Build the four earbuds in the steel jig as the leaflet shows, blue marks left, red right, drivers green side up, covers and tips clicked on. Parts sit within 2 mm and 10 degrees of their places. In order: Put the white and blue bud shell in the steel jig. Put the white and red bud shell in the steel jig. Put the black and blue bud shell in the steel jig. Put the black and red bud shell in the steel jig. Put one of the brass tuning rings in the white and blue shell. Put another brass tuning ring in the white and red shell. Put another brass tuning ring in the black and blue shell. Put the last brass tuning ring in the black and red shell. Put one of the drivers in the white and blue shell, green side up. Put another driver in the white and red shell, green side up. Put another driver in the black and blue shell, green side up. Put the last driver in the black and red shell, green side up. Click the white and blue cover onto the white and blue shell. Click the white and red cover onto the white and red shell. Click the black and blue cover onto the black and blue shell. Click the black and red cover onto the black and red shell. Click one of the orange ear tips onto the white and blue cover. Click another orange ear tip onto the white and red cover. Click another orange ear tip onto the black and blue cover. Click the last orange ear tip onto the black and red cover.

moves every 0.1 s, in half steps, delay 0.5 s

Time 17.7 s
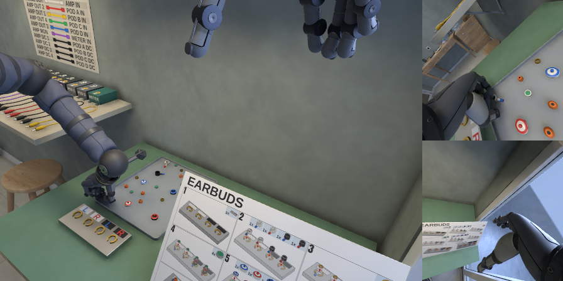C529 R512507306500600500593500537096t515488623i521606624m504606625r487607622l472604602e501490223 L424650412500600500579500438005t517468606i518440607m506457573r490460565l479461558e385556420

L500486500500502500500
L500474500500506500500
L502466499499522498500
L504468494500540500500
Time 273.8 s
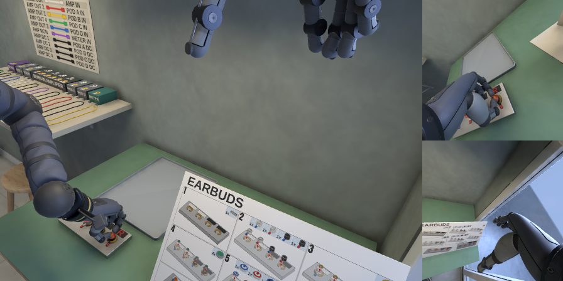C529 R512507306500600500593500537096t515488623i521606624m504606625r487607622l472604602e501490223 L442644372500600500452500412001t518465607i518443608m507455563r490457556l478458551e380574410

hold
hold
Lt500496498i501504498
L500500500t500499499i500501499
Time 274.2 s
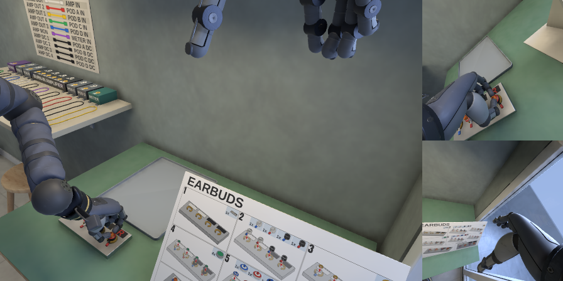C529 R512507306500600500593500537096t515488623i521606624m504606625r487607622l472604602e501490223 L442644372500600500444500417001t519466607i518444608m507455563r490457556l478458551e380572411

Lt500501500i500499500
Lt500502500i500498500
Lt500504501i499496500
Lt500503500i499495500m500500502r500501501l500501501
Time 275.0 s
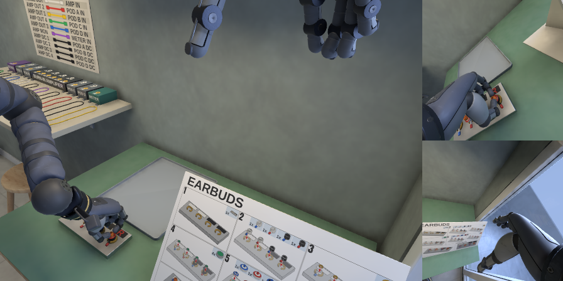C529 R512507306500600500593500537096t515488623i521606624m504606625r487607622l472604602e501490223 L442644372500600500444500417004t518467607i518441608m507455563r490457556l478458551e380572412

Lr500501505l500500502
Lr500501503l500500502
Lr500500502
Ll501501502
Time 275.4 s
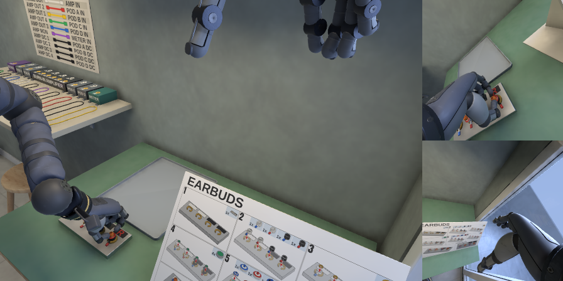C529 R512507306500600500593500537096t515488623i521606624m504606625r487607622l472604602e501490223 L442644372500600500444500417006t518469607i518438608m507457569r490458560l478459554e380572412

hold
Lt500496500i501505500
Lt500495500i501506500
Li501506500
Lt500501500i501506500
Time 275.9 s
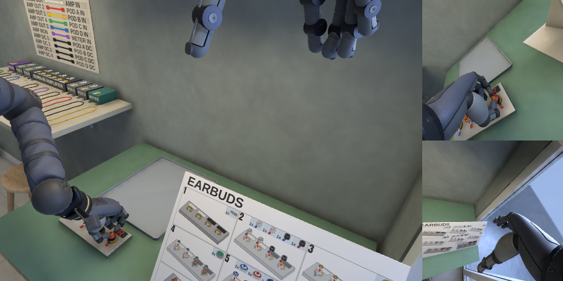C529 R512507306500600500593500537096t515488623i521606624m504606625r487607622l472604602e501490223 L442644372500600500444500417006t517468607i518437608m507457574r490460566l478461559e380572412

Lt500501499i500502498
L500500500t501498497i501504496m500500499r500500498l500500498
Li500502497m500500497r500500497
Lt501495498i501505499l501500497
Lt500494498i501506498m500500497r500500497
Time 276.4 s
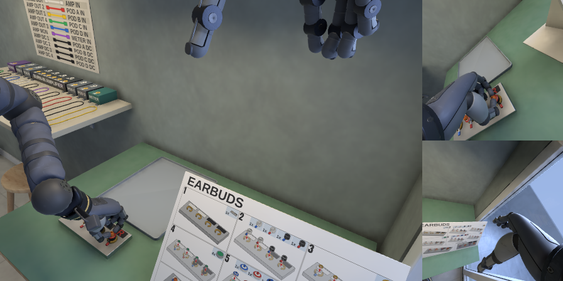C529 R512507306500600500593500537096t515488623i521606624m504606625r487607622l472604602e501490223 L442644372500600500444500417000t517465607i519442609m507457574r490460566l479461560e380572412

Lm500500497r500500497l501500497
Lt500493497i501507497m500500497r500500497
Lt500492496i501507496m500500497r500500497l500500498
Lm500500497r500500497l500500498
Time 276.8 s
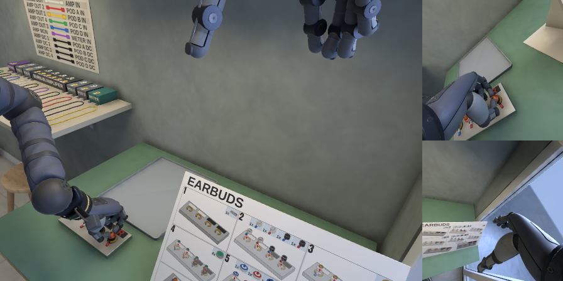C529 R512507306500600500593500537096t515488623i521606624m504606625r487607622l472604602e501490223 L442644372500600500444500417001t518466606i519443607m507457573r490460564l479461558e380572412

L500500500500502500500
L500500500500514500500i501508496m500500497r500499498l500499498
L500500500500526500500
L500500500500530500500
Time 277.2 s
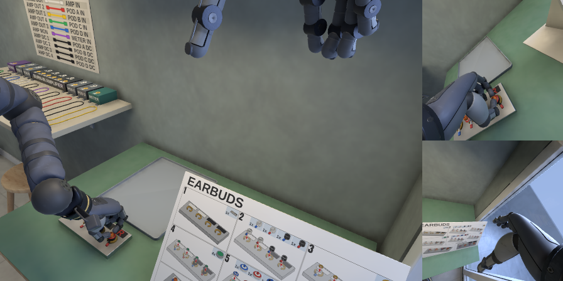C529 R512507306500600500593500537096t515488623i521606624m504606625r487607622l472604602e501490223 L442644372500600500444500417001t518466607i519444608m507456569r490460561l479461555e380572412

L500500500500528500500m500499499r499499499l500499499
L500500500499518498500
hold
Lm500499499r500498499l500499499
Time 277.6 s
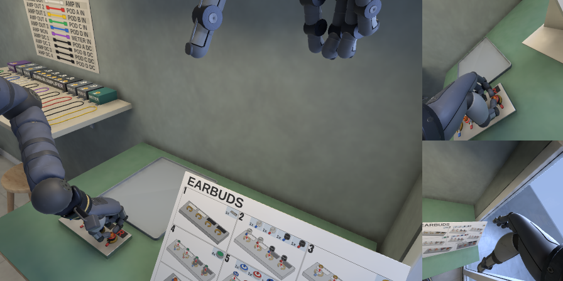C529 R512507306500600500593500537096t515488623i521606624m504606625r487607622l472604602e501490223 L442644372500600500440500420001t518466607i519444609m507456565r491460558l479460553e379571412

hold
Lt500494497i501506497r500499500
Lt500498499i500502499m500501500r500501500
Lt500501500i500499500m500501501l500501501
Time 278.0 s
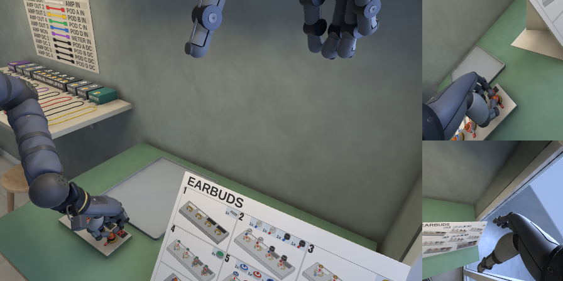C529 R512507306500600500593500537096t515488623i521606624m504606625r487607622l472604602e501490223 L443644372500600500426500432001t518466607i518444609m507456563r490459557l478459552e377567414

Lt500503500i500498500r500501500
Lt500504500i499496500
Li499494500m500500503r500501502l501500501
Lt500501500m500500506r500501504l501500503
Lt500499500i500498499m500501507l501501503
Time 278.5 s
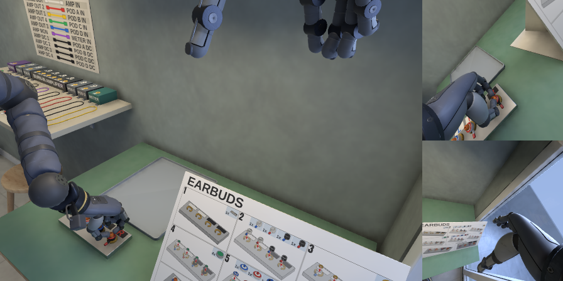C529 R512507306500600500593500537096t515488623i521606624m504606625r487607622l472604602e501490223 L443644372500600500426500433001t518466607i518444609m507455562r490458556l478458551e376566415

Lm500500506r500501506l501503504
Lm500500505l501502503
Lm500500502r500500504l500501503
Lm500500502r500500502l500500502
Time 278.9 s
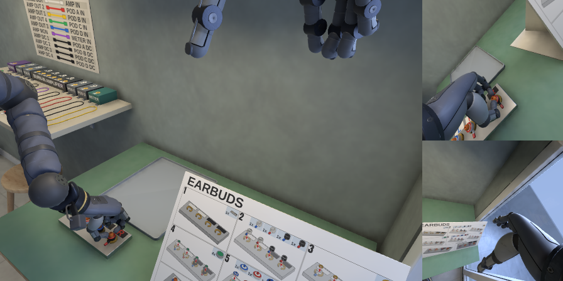C529 R512507306500600500593500537096t515488623i521606624m504606625r487607622l472604602e501490223 L443644372500600500426500432007t517469607i518440609m507456564r490459557l478459552e376566415

Lr500500502
Ll500500501
Ll500499501
L500496500t500504500i499496500
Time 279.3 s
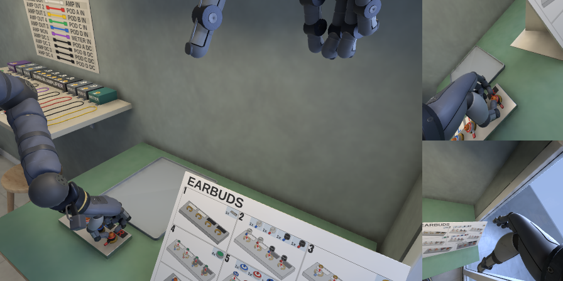C529 R512507306500600500593500537096t515488623i521606624m504606625r487607622l472604602e501490223 L443644372500600500426500432007t517469607i518438608m507456572r490460563l479462556e376566415

L500484500t499511501i498487500
L500468500t498516504i497480506
L500450500t497516506i498484506
L499434498
L499420498e501464517
L500420500t499502501
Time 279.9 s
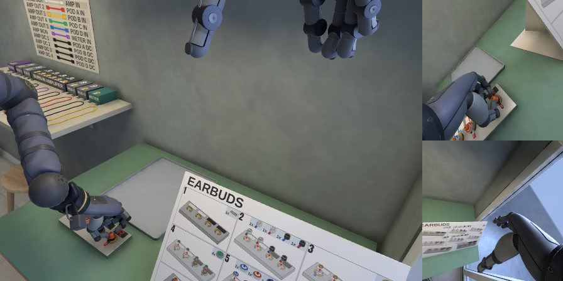C529 R512507306500600500593500537096t515488623i521606624m504606625r487607622l472604602e501490223 L443643372500600500426500433007t517469607i518437608m507456574r490460566l478461559e376566415

L500450500t500501501
L500482500
Lt501500500
hold
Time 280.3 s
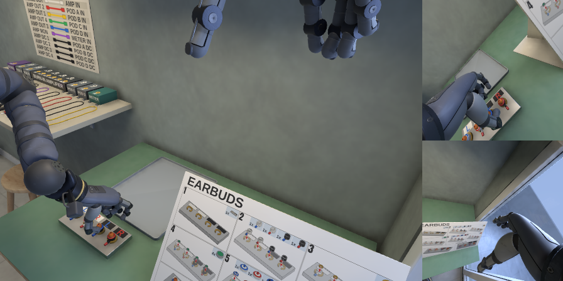C529 R512507306500600500593500537096t515488623i521606624m504606625r487607622l472604602e501490223 L443631372500600500426500432036t515488613i515417614m507456574r490460566l479461559e376560417

hold
L504494509
L509486520501500502500
L515478533
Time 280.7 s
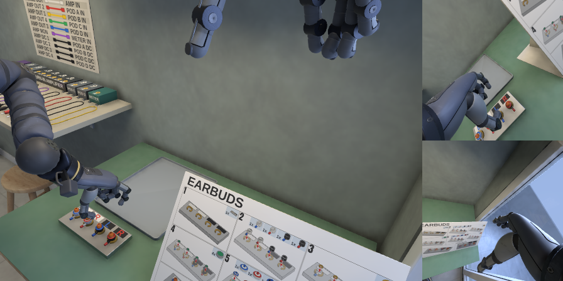C529 R512507306500600500593500537096t515488623i521606624m504606625r487607622l472604602e501490223 L443622372500600500426500433038t514489614i515417614m507456574r490460566l479461559e376557419

L520470544
L525462555
L527456560
L527458560
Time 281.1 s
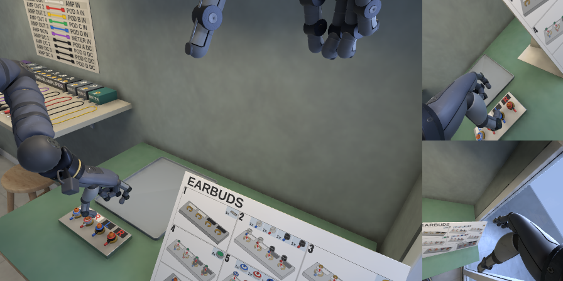C529 R512507306500600500593500537096t515488623i521606624m504606625r487607622l472604602e501490223 L443621374500600500426500432037t515489613i515417614m507456574r490460566l479461559e375557419

L524462553
L519470542
L514478531
L507486521
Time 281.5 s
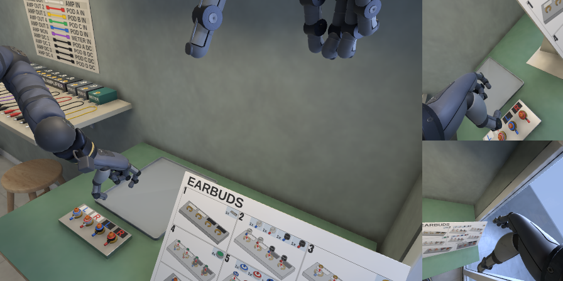C529 R512507306500600500593500537096t515488623i521606624m504606625r487607622l472604602e501490223 L448614384499600500426500432037t515489613i515417614m507456574r490460566l479461559e373548421

L504490514
L502494505
hold
hold
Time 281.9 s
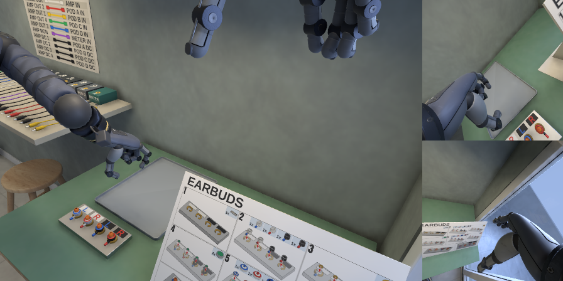C529 R512507306500600500593500537096t515488623i521606624m504606625r487607622l472604602e501490223 L453607395499600500426499433037t515489613i515417614m507456574r490460566l479461559e369539422

hold
L500500500
hold
hold
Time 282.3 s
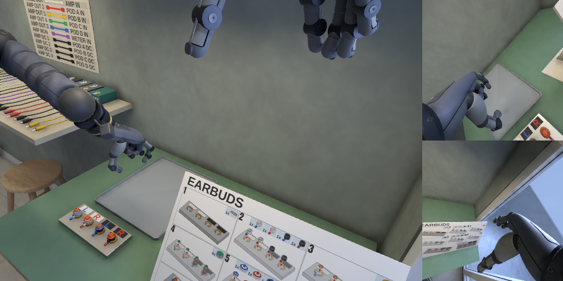C529 R512507306500600500593500537096t515488623i521606624m504606625r487607622l472604602e501490223 L453605397499600500426500433037t515489613i515417614m507456574r490460566l479461559e368538422

hold
hold
hold
hold
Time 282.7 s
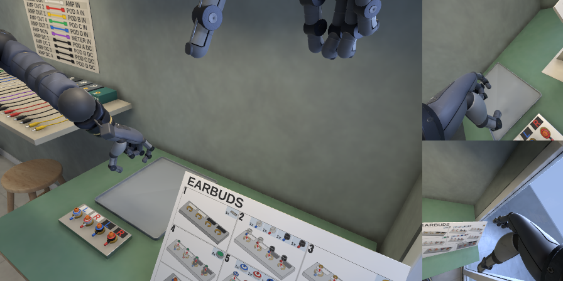C529 R512507306500600500593500537096t515488623i521606624m504606625r487607622l472604602e501490223 L453605397499600500426500433037t515489613i515417614m507456574r490460566l479461559e368538422

hold
hold
hold
hold
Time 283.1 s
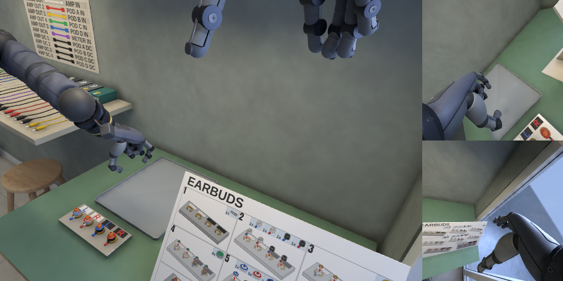C529 R512507306500600500593500537096t515488623i521606624m504606625r487607622l472604602e501490223 L453605397499600500426500433037t515489613i515417614m507456574r490460566l479461559e368538422

done
